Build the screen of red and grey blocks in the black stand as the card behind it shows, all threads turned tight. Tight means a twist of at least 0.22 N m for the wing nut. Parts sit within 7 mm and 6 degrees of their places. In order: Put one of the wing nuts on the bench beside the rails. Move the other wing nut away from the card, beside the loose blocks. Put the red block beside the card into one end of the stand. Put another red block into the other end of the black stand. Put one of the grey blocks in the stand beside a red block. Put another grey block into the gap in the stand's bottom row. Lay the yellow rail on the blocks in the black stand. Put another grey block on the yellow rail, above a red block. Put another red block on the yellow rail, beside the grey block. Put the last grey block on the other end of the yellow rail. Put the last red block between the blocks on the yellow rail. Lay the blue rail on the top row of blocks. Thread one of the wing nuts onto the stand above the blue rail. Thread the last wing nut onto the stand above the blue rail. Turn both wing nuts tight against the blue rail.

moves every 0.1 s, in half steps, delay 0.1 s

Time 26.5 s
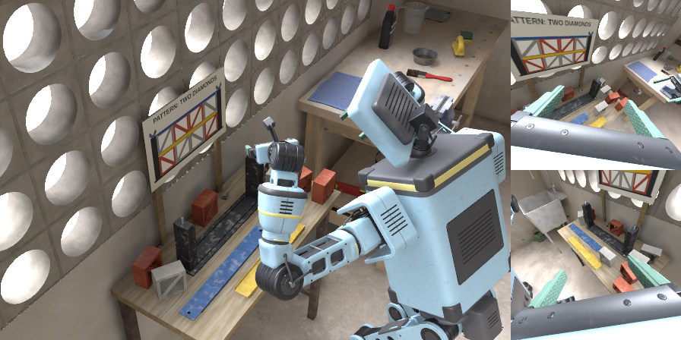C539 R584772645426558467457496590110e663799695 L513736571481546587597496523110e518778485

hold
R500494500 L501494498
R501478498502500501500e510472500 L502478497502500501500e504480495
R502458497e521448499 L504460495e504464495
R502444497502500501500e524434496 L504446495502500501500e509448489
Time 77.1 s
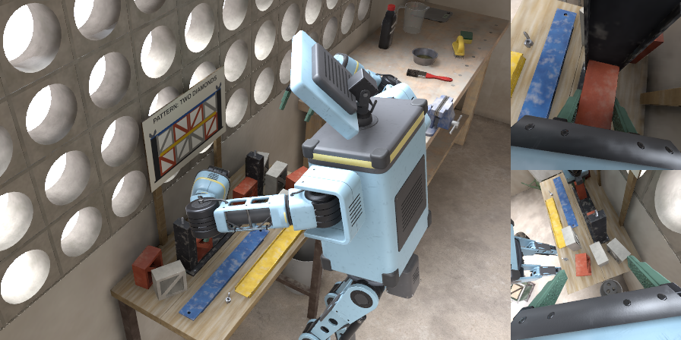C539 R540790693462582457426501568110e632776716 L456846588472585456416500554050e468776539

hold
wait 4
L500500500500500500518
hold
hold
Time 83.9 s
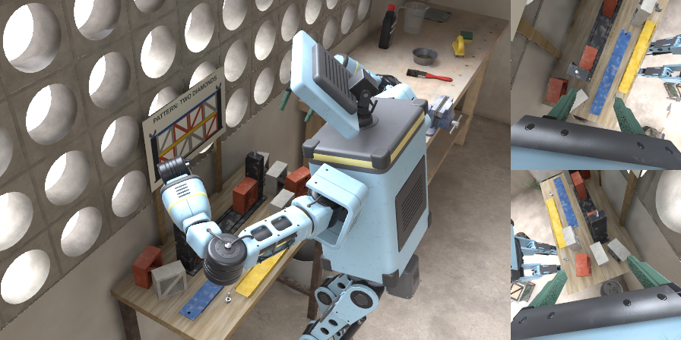C539 R540791690462582457426501568110e631776712 L455789556511596527592500461068e484752472

B490529501
B489532501
B488532500
B489531500
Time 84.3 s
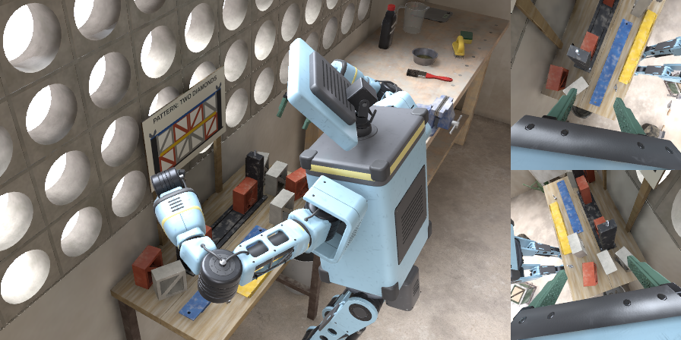C539 R536790676462582457426501567110e627776698 L451790542511595527592500462068e481752458

B491527501
B492522501
B495514500
B498507500
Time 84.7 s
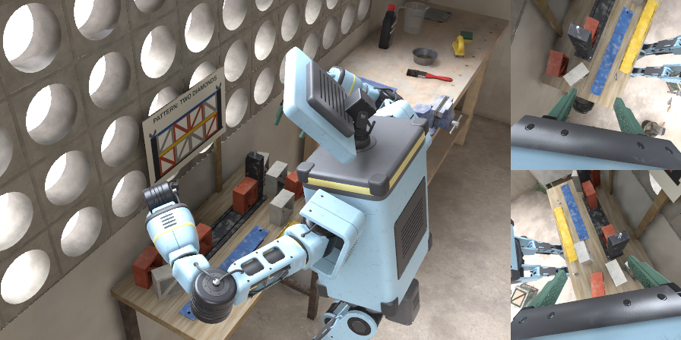C539 R533790664462582457426501567110e625776688 L449790529512595528592500462068e479752448

hold
hold
hold
hold
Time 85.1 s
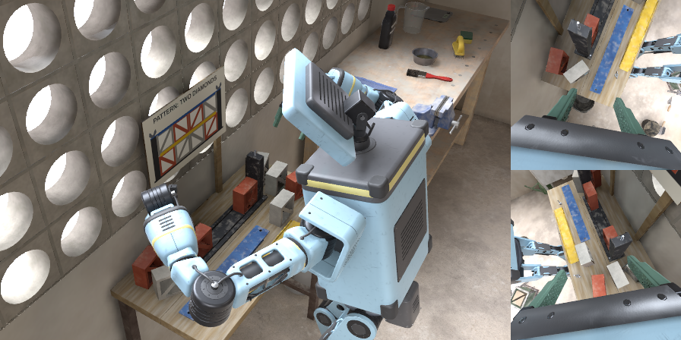C539 R533790664462582457426501567110e625776688 L449790529511595528592500462068e479752447

hold
hold
hold
R496504505501512498500
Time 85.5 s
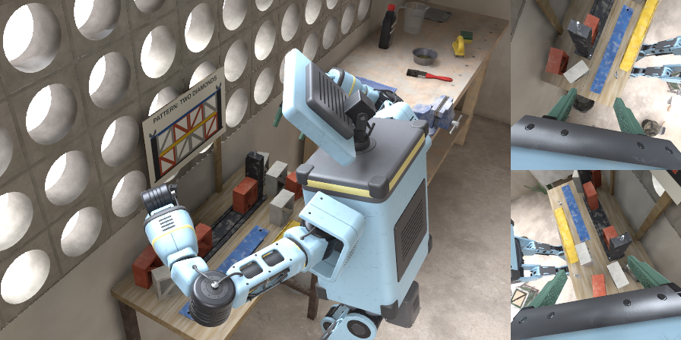C539 R533790664462582457426501567110e625776688 L449790529511595528592500462068e479752447

R493506509502524497496
R490508513505530496500
R486510515506534495496
R486512517505538494500
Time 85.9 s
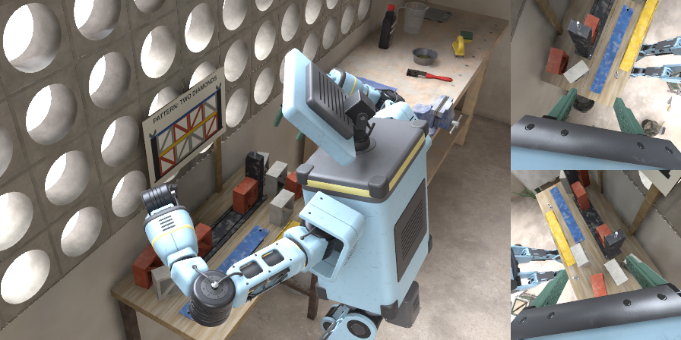C539 R532792665458584465437501577106e626775687 L449790529511595528592500462068e479752447

R486514517504538495500
R488512519504538495500
R488512519505538494495
R487514520503538492500
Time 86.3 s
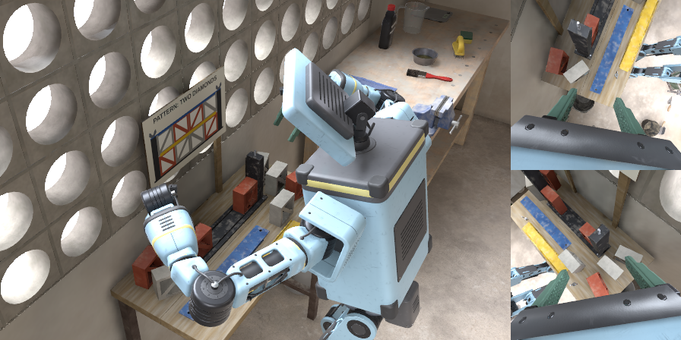C539 R529795670454587482464500593098e625775688 L449790529511595528592500462068e479752447

R486514522502538494497
R488516521502538494500
R488514521501538496500
R488516521501538496500
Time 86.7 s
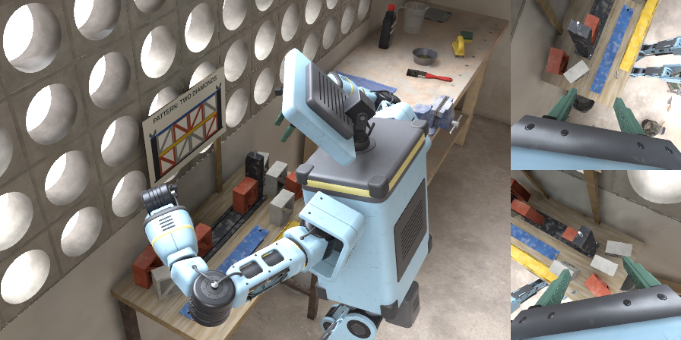C539 R526798674455589497492499600094e621777688 L448790529511595528592500462068e479752447

R488516521501538496495
R487518520499538494500
R488518521499538494497
R488520521499538494500
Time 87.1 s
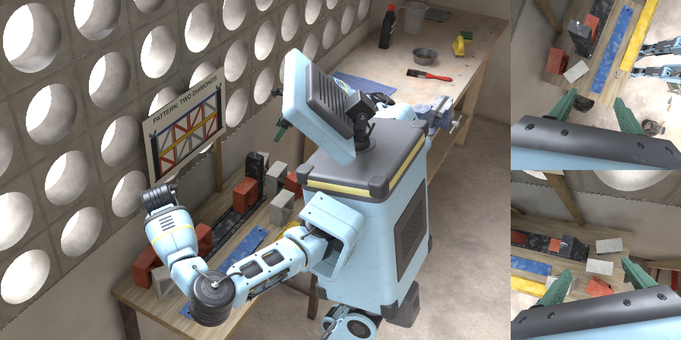C539 R523802679460591509521499598086e615780688 L449790529511595528592500462068e479752447

R488520521501538496497
R488520521500540497500
R488522519498538496497
R488524519498538496500
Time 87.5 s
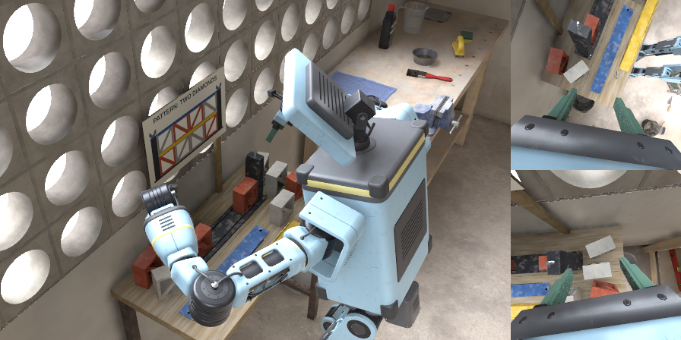C539 R521806684467592520548498587080e609783687 L449790529511595528592500462068e479752447

R488524519500538497500
R489524517498538499500
R489524517498538499495
R491528515498538499500
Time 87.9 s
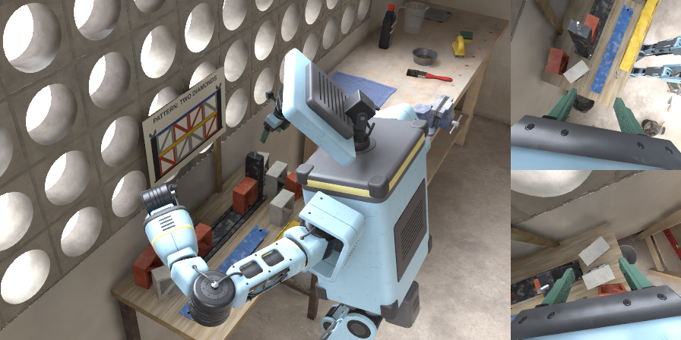C539 R518811687476593527571498570076e602786685 L448790529511595528592500462068e479752447

R489528514498538499500
R489530514498540499500e471510492
R487530513498538499497e474498498
R489530511498538499500e476492499
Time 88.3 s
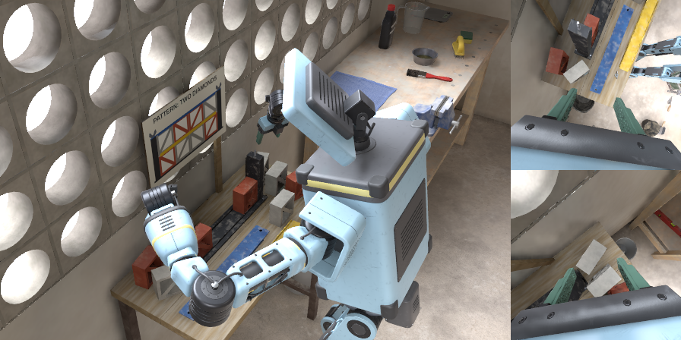C539 R516817690484594531587498550075e598788684 L449790529511595528592500462068e479752447

R490530510499538502500e478490498
R491532508499538502500e477500494
R489534507500538500500e474502495
R491536505500538500500e474498495
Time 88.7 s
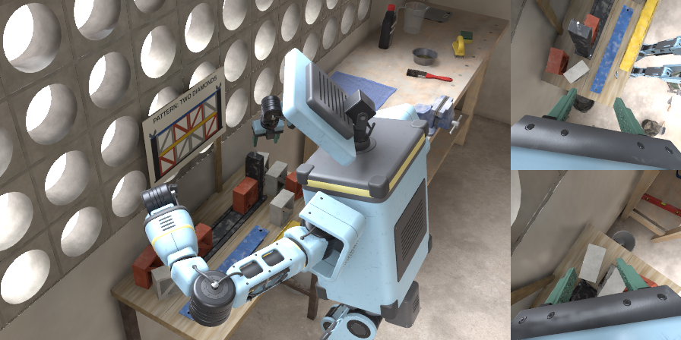C539 R514825693495594534598498519072e591787683 L449790529511595528592500462068e479752447

R491534505499538502500
R489534504499538502500
R492538501500538500500e472502491
R493530499502530501500e478496496
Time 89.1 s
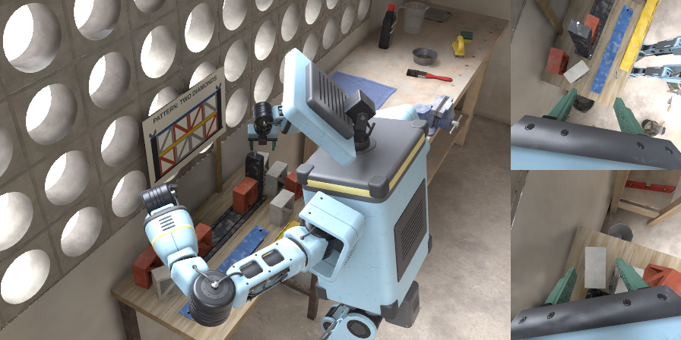C539 R512832694505594534600498490072e585788681 L449790529511595528592500462068e479752447

R494520501502522501500
R497514500500512500500
R499506502500506500500
hold
